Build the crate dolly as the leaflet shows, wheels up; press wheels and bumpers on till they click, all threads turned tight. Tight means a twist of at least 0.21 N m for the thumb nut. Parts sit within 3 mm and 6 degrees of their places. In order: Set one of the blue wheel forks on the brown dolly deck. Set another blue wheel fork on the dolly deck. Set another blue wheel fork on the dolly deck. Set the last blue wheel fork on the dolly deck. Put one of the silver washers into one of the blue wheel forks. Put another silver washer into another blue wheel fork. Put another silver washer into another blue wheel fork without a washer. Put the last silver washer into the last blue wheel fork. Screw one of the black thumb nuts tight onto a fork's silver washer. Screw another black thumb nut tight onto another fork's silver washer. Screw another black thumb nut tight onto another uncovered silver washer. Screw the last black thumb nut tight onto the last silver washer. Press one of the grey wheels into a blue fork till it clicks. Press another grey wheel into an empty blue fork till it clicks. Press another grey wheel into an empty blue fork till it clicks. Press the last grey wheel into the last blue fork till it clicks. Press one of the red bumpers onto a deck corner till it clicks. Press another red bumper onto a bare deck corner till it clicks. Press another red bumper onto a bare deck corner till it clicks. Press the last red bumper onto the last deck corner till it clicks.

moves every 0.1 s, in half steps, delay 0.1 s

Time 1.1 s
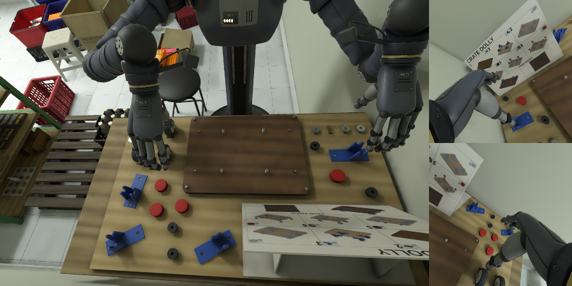C560 R459612315500600500494500400096t515488623i521606624m504606625r487607622l472604602e404604381 L576612319500600500506500600096t515512623i521394624m504394625r487393622l472396602e610627380

hold
R500496500 L500496500
R500486500e500486500 L500484500e500486500
R500472500e500470500 L500470500e500470502
R500458502e500458500 L500458502e500460502
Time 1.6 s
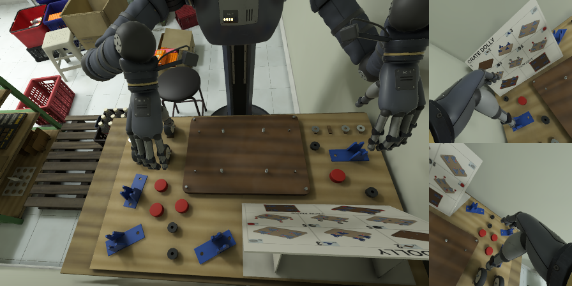C560 R459609315500600500494500400096t515488623i521606624m504606625r487607622l472604602e404600381 L576609319500600500506500600096t515512623i521394624m504394625r487393622l472396602e610623379

R500450502e500454498 L500450502e500454498
R500448502e502452498 L500448500e500452494
R500454500e500456498 L500456500e500456498
R500458500e500458500 L500458500e500458500
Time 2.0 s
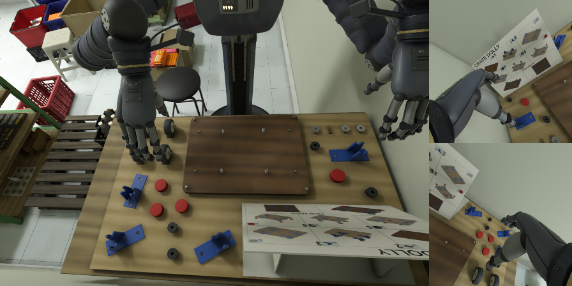C560 R459598315500600500494500400096t515488623i521606624m504606625r487607622l472604602e404590381 L576598319500600500506500600096t515512623i521394624m504394625r487393622l472396602e610613379

R500458500e500458500 L500458500e500458500
R500460500e500460500 L500460500e500460502
R500458500e500458500 L500458500e500458500
R500458500e500458500 L500458500e500460500
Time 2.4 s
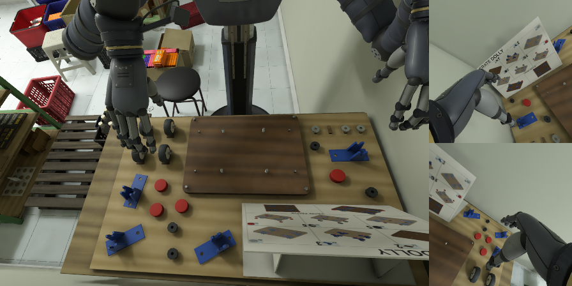C560 R460589315500600500494500400096t515488623i521606624m504606625r487607622l472604602e405581381 L576588319500600500506500600096t515512623i521394624m504394625r487393622l472396602e610603379

R500460500e500460500 L500462500e500462500
R500462500e500462500 L500462502e500462502
R500468500e498464502 L500468502e502464506
R500480502e498476504 L500480500e502476508
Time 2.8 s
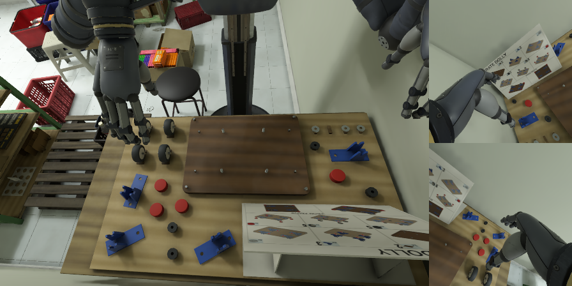C560 R460580315500600500494500400096t515488623i521606624m504606625r487607622l472604602e404572381 L576580320500600500506500600096t515512623i521394624m504394625r487393622l472396602e610595379

L500494500
hold
hold
hold
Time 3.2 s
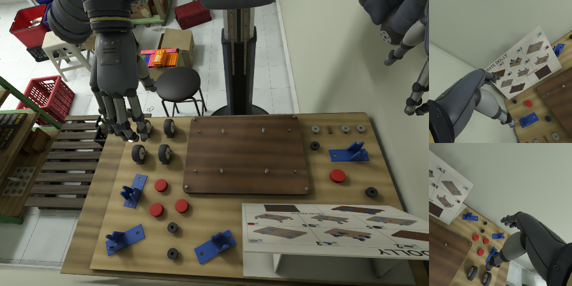C560 R459580315500600500494500400096t515488623i521606624m504606625r487607622l472604602e404571381 L576580319500600500506500600096t515512623i521394624m504394625r487393622l472396602e610594380

hold
Lt500489501i500502500m500512500r500510500l500508504
Lt500480501i500505501m500520500r500520503l498513506
Li500507502m500518500r499525502l496522508
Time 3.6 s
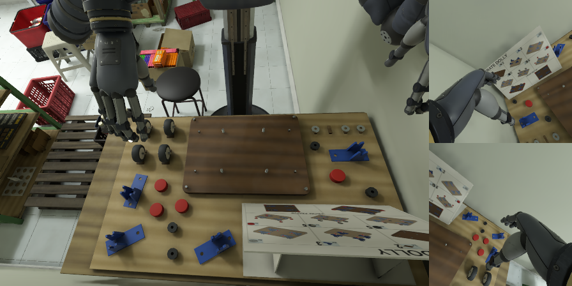C560 R460580315500600500494500400096t515488623i521606624m504606625r487607622l472604602e404571381 L576580320500600500506500600079t515497625i521398625m504409625r487408623l470406607e610594380

Li500510502m500509500r498525500l497523506
Li500508501r499524497l499523503
Lr501523494l504521500
Li500505499r502522492l507520498
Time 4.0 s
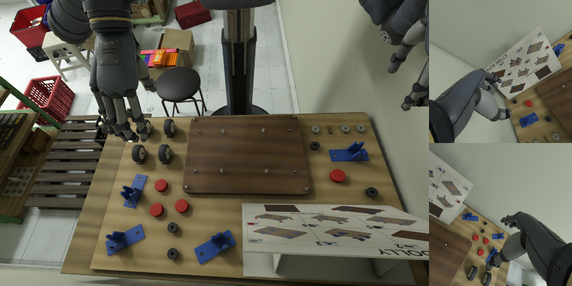C560 R460580315500600500494500400096t515488623i521606624m504606625r487607622l472604602e404571381 L576580319500600500506500600067t515492624i521407626m504414625r486436621l469433612e610594380

Li500506499r503520490l508519495
Li500506499r503519488l507518493
Lr503517486l507517491
Lr502515485l506514491
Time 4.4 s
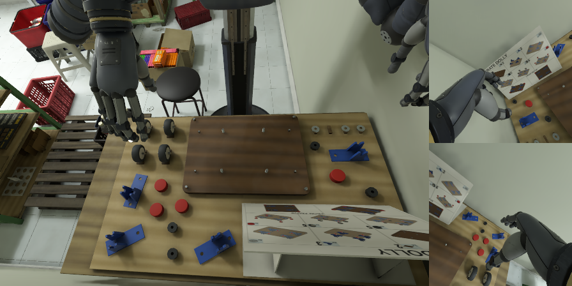C560 R460580315500600500494500400096t515488623i521606624m504606625r487607622l472604602e404571381 L576580319500600500506500600063t515492624i521414625m504414625r490464603l479460603e610594380

Lr502513484l505510492
Lr501508486l503505493
L500504498r500504489l503503494
L498516494500502502500r500501491l503502495
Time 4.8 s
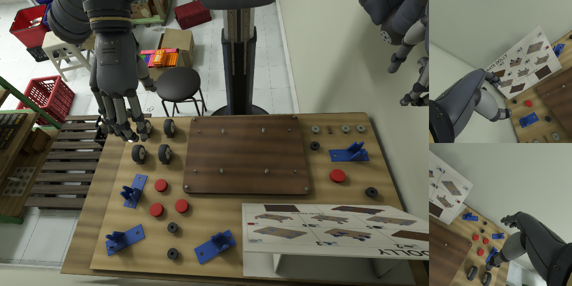C560 R460580315500600500494500400096t515488623i521606624m504606625r487607622l472604602e404571381 L576580319500600500506500600063t515492624i521415625m504414625r492474587l481469593e610594380

L498532490498504504500r500500492l503502494e489530513
L499548486498506506500r500499493l503501494e481546521
L501566484498506508500r500498493l502501494e477556531
L507582484496504508500r499498494l502501494e476564543
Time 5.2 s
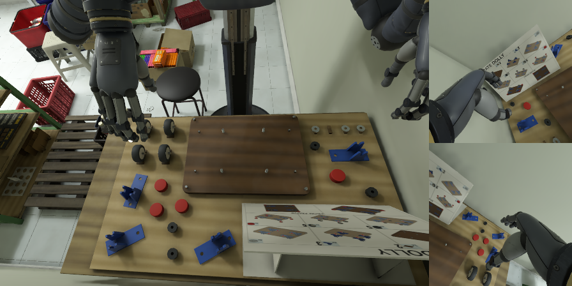C560 R459580315500600500494500400096t515488623i521606624m504606625r487607622l472604602e404571381 L575590316495600499510501600063t515492624i521415625m504414625r492473578l482471587e607603384

R500500500 L513596487496504506500r499497494l502501494e472570555
L522608493496502504500r499497494l502500494e469570565
L530618503498498504500r500497494l502500494e469570575
L539624514498496500500r500497496l502499494e470566583
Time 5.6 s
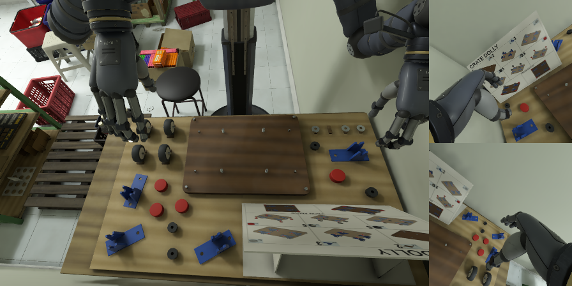C560 R459580315500600500494500400096t515488623i521606624m504606625r487607622l472604602e404571381 L581617315491600497510504599063t515492624i521415625m504414625r491468569l482472578e601618399

L545626526500494496500l502499494e468558587
L550620536502492494500l501499494e470546585
L548610542502492492500l501499494e473536581
L546596544504494490500l501498494e477528573
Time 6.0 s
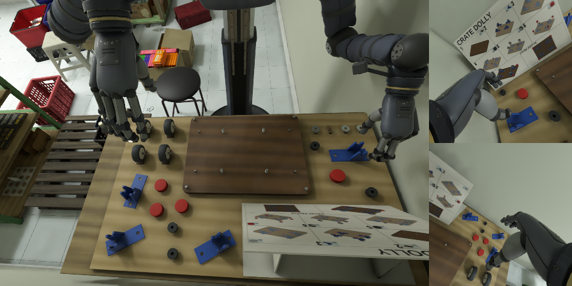C560 R460580315500600500494500400096t515488623i521606624m504606625r487607622l472604602e404571381 L592643323496600498505502600063t515492624i521415625m504414625r491467567l482470571e594629417

L538578542504496492500l501498494e483520559
L527554533504496494500l500498494e488512543
L517532521l500497495e493506524
L506512508l500497495
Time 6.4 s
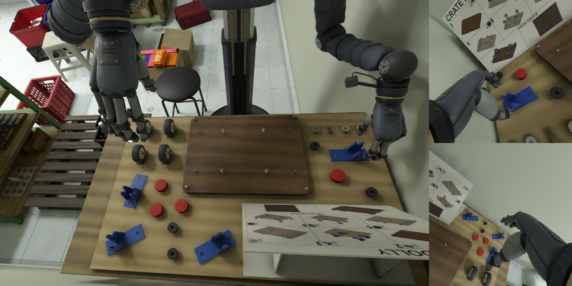C560 R460580315500600500494500400096t515488623i521606624m504606625r487607622l472604602e404571381 L597653329499600500503500600063t515492624i521415625m504414625r491467567l481468564e591632427

L500502502500500498500
hold
hold
L500518498
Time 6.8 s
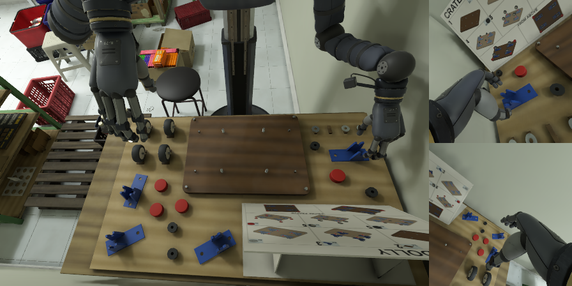C560 R459580315500600500494500400096t515488623i521606624m504606625r487607622l472604602e404571381 L597654329500600500503500600063t515492624i521415625m504414625r491467567l480466561e591632428

L500536498
L500542500
L500540500
L500532500
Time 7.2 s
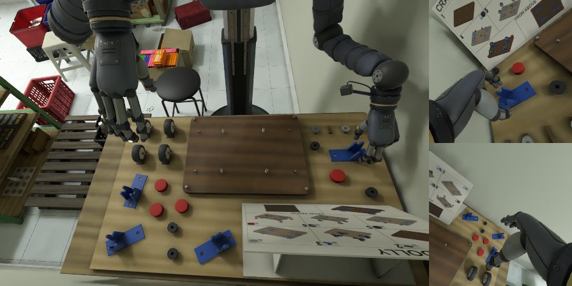C560 R460580315500600500494500400096t515488623i521606624m504606625r487607622l472604602e404571381 L597662329500600500503500600063t515492624i521415625m504414625r491467567l480466561e590633429

L500522500
L500512500
L500506500
hold
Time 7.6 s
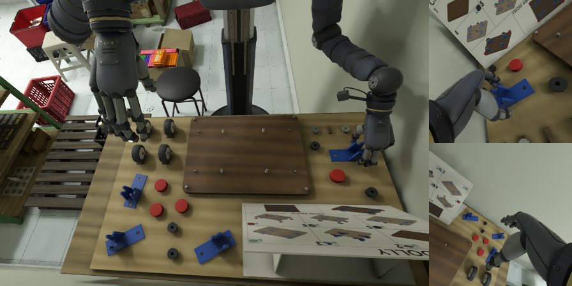C560 R460580315500600500494500400096t515488623i521606624m504606625r487607622l472604602e404571381 L597665329500600500503500600063t515492624i521415625m504414625r491467567l480466561e589633430

hold
hold
Lt500483500i500516500m500515500
Lt500478500i500516501m500516501
Li500516500m500516500
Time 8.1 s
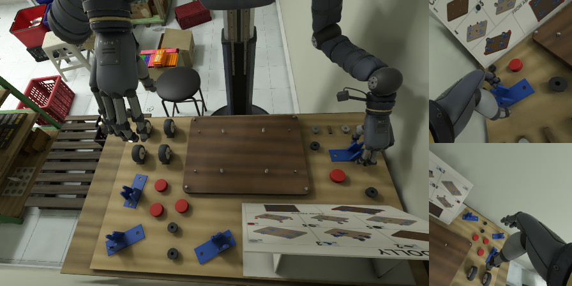C560 R459580315500600500494500400096t515488623i521606624m504606625r487607622l472604602e404571381 L597665329500600500503500600037t515478625i521427626m504427626r491467567l480466561e589633430

Lt500487499i500512499m500512499
Lt501480497i500518497m500518496
Lt502472494i500519496m500519495
Lt503463491i499520495m501520494
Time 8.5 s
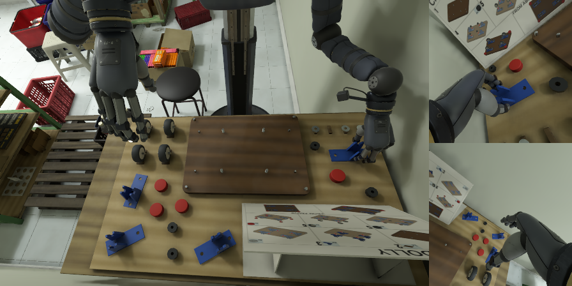C560 R459580315500600500494500400096t515488623i521606624m504606625r487607622l472604602e404571381 L597665329500600500503500600034t515480626i522431627m503431628r491467567l480466561e589633430

Lt503456487i499522493m501520492
Lt503453485
Lt502452484
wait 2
L494480504
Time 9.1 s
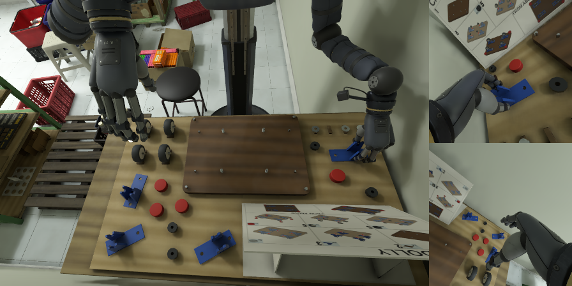C560 R459580315500600500494500400096t515488623i521606624m504606625r487607622l472604602e404571381 L597665329500600500503500600034t514479627i522431627m503431628r491467567l480466561e589633430

L482456509
L457450520
L431458531e485504519
L416470538e489504526
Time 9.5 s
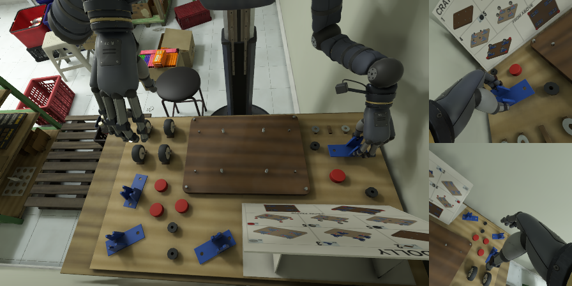C560 R460580315500600500494500400096t515488623i521606624m504606625r487607622l472604602e404571381 L588656333500600500503500600034t514479627i522431627m503430628r491467567l480466561e587634432

L412480538500502500500e497502528
L410488540e497502526
L412490540e499500522
L410494540500502502500e493500518
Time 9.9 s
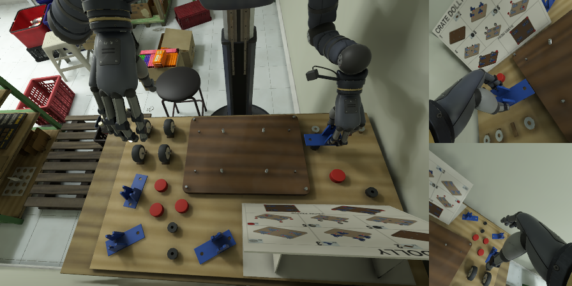C560 R460580315500600500494500400096t515488623i521606624m504606625r487607622l472604602e404571381 L568652342501600500504500600034t514479627i522431627m503430628r491467567l480466561e586634438

L410496540e495500514
L410500540e490502510
L414502538502502500500e492502504
L427506531e496500500
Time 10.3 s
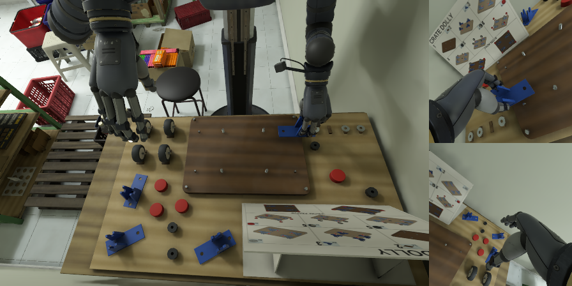C560 R459580315500600500494500400096t515488623i521606624m504606625r487607622l472604602e404571381 L549652351500600500505500600034t514479627i522431627m503430628r491467567l480466561e584635441

L445510524500502502500e490502504
L469508513e488502507
hold
hold
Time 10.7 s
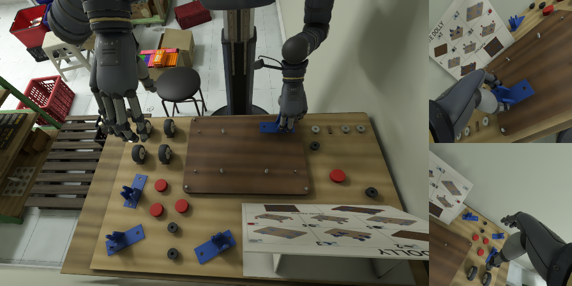C560 R459580315500600500494500400096t515488623i521606624m504606625r487607622l472604602e404571381 L541653354500600500506500600034t514479627i522431627m503430628r491467567l480466561e583635442

L502500500
hold
hold
L500500502502500498500
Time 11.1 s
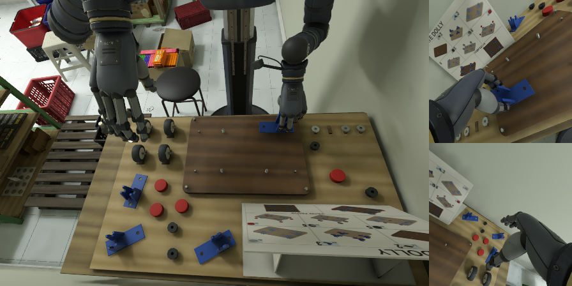C560 R459580315500600500494500400096t515488623i521606624m504606625r487607622l472604602e404571381 L541654354500600500506500600034t514479627i522431627m503430628r491467567l480466561e583635442

L500502504504498498500e507500488
L502506502504496498500e509500488
L502508500e506498496
L500510500e502498502
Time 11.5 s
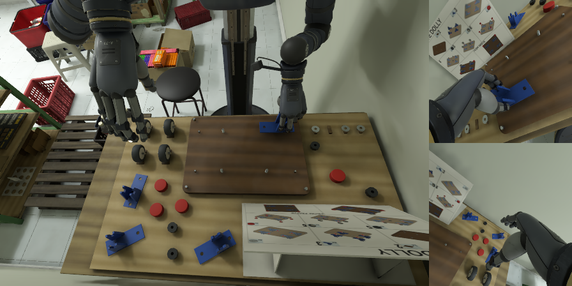C560 R460580315500600500494500400096t515488623i521606624m504606625r487607622l472604602e404571381 L541655354501600502504498600034t514479627i522431627m503430628r491467567l480466561e584635440

L500510502
L500510502
L500510500
L500512500
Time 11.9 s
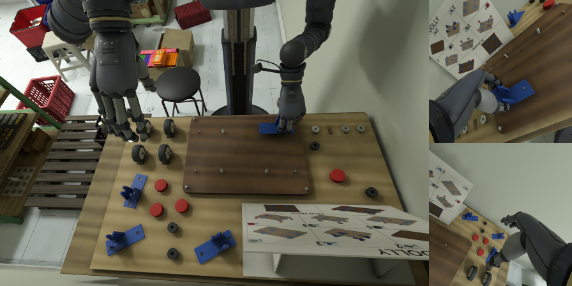C560 R459580315500600500494500400096t515488623i521606624m504606625r487607622l472604602e404571381 L541657354501600502504498600034t514479627i522431627m503430628r491467567l480466561e584634441

L500512500
L500510500
L500510500
L500510500
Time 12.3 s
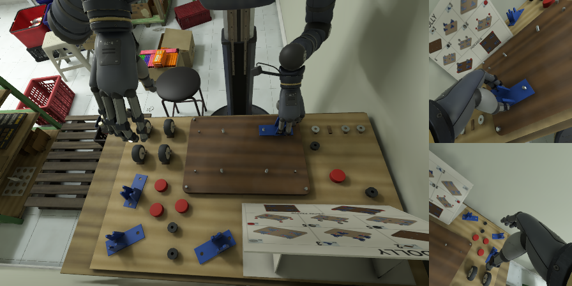C560 R459580315500600500494500400096t515488623i521606624m504606625r487607622l472604602e404571381 L541660354501600502504498600034t514479627i522431627m503430628r491467567l480466561e584634442

L500506502
L500502502
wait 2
Lt500514498i500485500m500486500
Lt503527496i500480500m500482500
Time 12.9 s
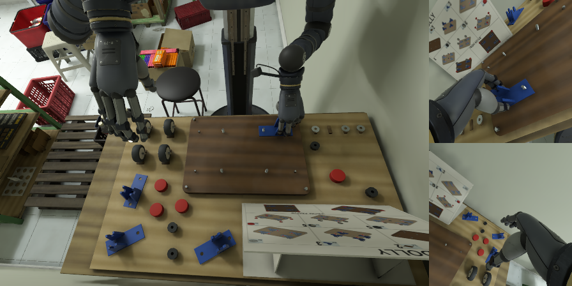C560 R459580315500600500494500400096t515488623i521606624m504606625r487607622l472604602e404571381 L541660354501600502504498600034t514479627i522430627m503430628r491467567l480466561e584634442

Lt506528495i500478499m500481500
Lt503516497m500488498
Lt499500499i499500499m501499498
Lt497493501i499505499m501503498
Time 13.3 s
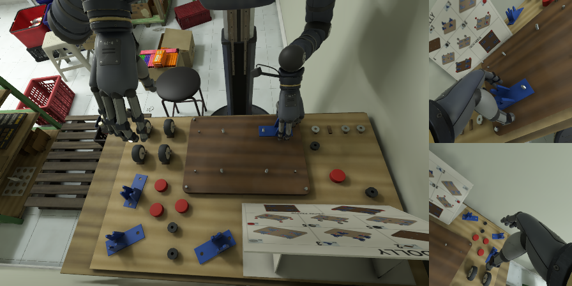C560 R459580315500600500494500400096t515488623i521606624m504606625r487607622l472604602e404571381 L541661355501600502504498600080t518504623i522408626m503410627r491467567l480466561e584634442

Lt498491501i499506499m501504499
Lt499493501
Lt500495501i500501500
hold
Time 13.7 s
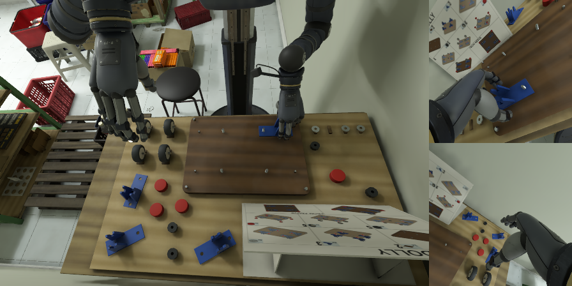C560 R459580315500600500494500400096t515488623i521606624m504606625r487607622l472604602e404571381 L541661355501600502504498600065t515494624i521415625m504414625r491467567l480466561e584634442

Lt500498500
hold
L500496500
L500472500
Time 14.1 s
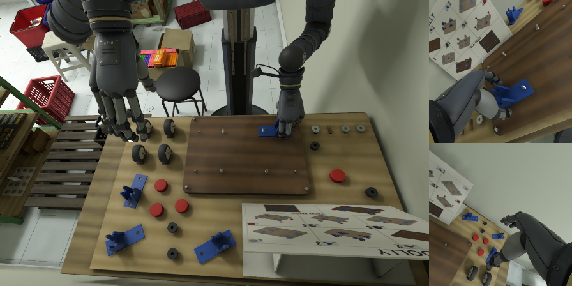C560 R459580315500600500494500400096t515488623i521606624m504606625r487607622l472604602e404571381 L541660355501600502504498600063t515492624i521414625m504414625r491467567l480466561e584634442

L500444500
L500432500
L500436500
L500462500
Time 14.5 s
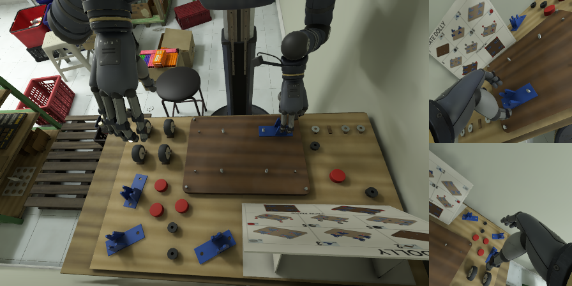C560 R459580315500600500494500400096t515488623i521606624m504606625r487607622l472604602e404571381 L541647355501600502504498600063t515492624i521415625m504414625r491467567l480466561e582635437

hold
hold
L500500500
B500500501
B500500510
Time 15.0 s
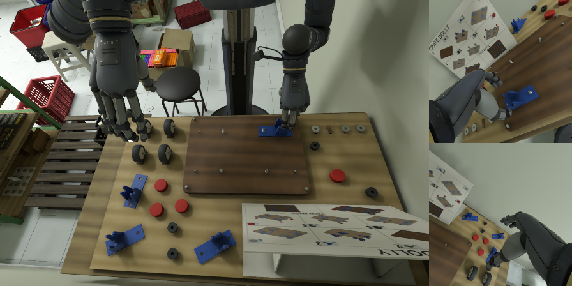C560 R460580315500600500495500400096t515488623i521606624m504606625r487607622l472604602e404571381 L541646355501600502504498600063t515492624i521415625m504414625r491467567l480466561e582635436

B500500526
R504500500 B500500543
L506500500 B500500556
R508500500 B500500562
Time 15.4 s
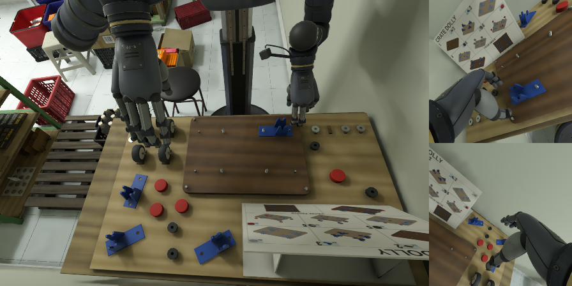C560 R481580309500600500509500400096t515488623i521606624m504606625r487607622l472604602e414571369 L556646360501600502490498599063t515492624i521415625m504414625r491467567l480466561e584635444

L504500502 B500500562
L500500502 B500500555
R496498500 B500500544
B500500528
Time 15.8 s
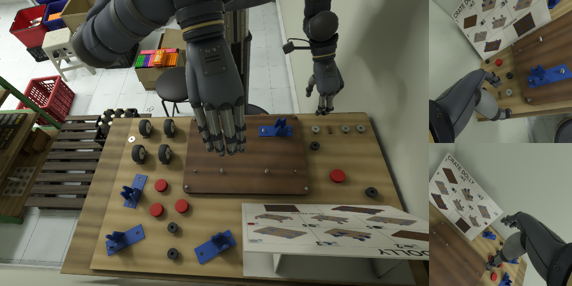C560 R505580306500600500524500403096t515488623i521606624m504606625r487607622l472604602e431571354 L571646368500600502474498597063t515492624i521415625m504414625r491467567l480466561e586635457

R496500500
R494500500 L496500498
hold
hold
